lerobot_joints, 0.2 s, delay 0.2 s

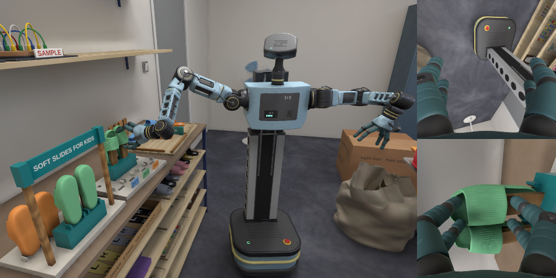R joints -5 120 -36 99 -131 88 128, 261 -751 189, -34 -90 -26, 4 26 -96, 63, tips 19 -40 131, 19 40 131, -19 40 131, -19 -40 131. L joints 102 118 -93 123 -68 105 -78, 242 413 138, -13 -37 -92, 6 -93 36, 112, tips 19 66 131, 19 -66 131, -19 -66 131, -19 66 131. Torso joints 655. Base. Camera 1332 -368 594, -93 0 -37, 1 100 -2
{"right_j1.pos": -4.6, "right_j2.pos": 119.5, "right_j3.pos": -35.6, "right_j4.pos": 99.3, "right_j5.pos": -131.2, "right_j6.pos": 87.8, "right_j7.pos": 127.8, "right_grip.pos": 57, "right_thumb_x.pos": 18.6, "right_thumb_y.pos": -40.0, "right_thumb_z.pos": 130.7, "right_index_x.pos": 18.6, "right_index_y.pos": 39.6, "right_index_z.pos": 131.1, "right_middle_x.pos": -18.6, "right_middle_y.pos": 39.6, "right_middle_z.pos": 131.2, "right_ring_x.pos": -18.6, "right_ring_y.pos": -39.6, "right_ring_z.pos": 130.8, "left_j1.pos": 102.3, "left_j2.pos": 117.8, "left_j3.pos": -92.9, "left_j4.pos": 122.7, "left_j5.pos": -67.6, "left_j6.pos": 104.8, "left_j7.pos": -77.8, "left_grip.pos": 100, "left_thumb_x.pos": 18.6, "left_thumb_y.pos": 66.1, "left_thumb_z.pos": 131.0, "left_index_x.pos": 18.6, "left_index_y.pos": -66.1, "left_index_z.pos": 131.0, "left_middle_x.pos": -18.6, "left_middle_y.pos": -66.1, "left_middle_z.pos": 131.0, "left_ring_x.pos": -18.6, "left_ring_y.pos": 66.1, "left_ring_z.pos": 131.0, "t1.pos": 654.6, "forward.pos": 0.0, "left.pos": 0.0, "turn_left.pos": 0.0}

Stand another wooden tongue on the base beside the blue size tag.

{"right_j1.pos": -4.9, "right_j2.pos": 119.7, "right_j3.pos": -33.6, "right_j4.pos": 101.9, "right_j5.pos": -130.7, "right_j6.pos": 90.8, "right_j7.pos": 128.7, "right_grip.pos": 60, "right_thumb_x.pos": 18.7, "right_thumb_y.pos": -42.0, "right_thumb_z.pos": 130.7, "right_index_x.pos": 18.6, "right_index_y.pos": 41.6, "right_index_z.pos": 131.1, "right_middle_x.pos": -18.6, "right_middle_y.pos": 41.6, "right_middle_z.pos": 131.2, "right_ring_x.pos": -18.6, "right_ring_y.pos": -41.6, "right_ring_z.pos": 130.8, "left_j1.pos": 102.3, "left_j2.pos": 117.8, "left_j3.pos": -93.0, "left_j4.pos": 122.7, "left_j5.pos": -67.6, "left_j6.pos": 104.8, "left_j7.pos": -77.8, "left_grip.pos": 100, "left_thumb_x.pos": 18.6, "left_thumb_y.pos": 66.1, "left_thumb_z.pos": 131.0, "left_index_x.pos": 18.6, "left_index_y.pos": -66.1, "left_index_z.pos": 131.0, "left_middle_x.pos": -18.6, "left_middle_y.pos": -66.1, "left_middle_z.pos": 131.0, "left_ring_x.pos": -18.6, "left_ring_y.pos": 66.1, "left_ring_z.pos": 131.0, "t1.pos": 654.6, "forward.pos": -0.1, "left.pos": 0.0, "turn_left.pos": 0.0}
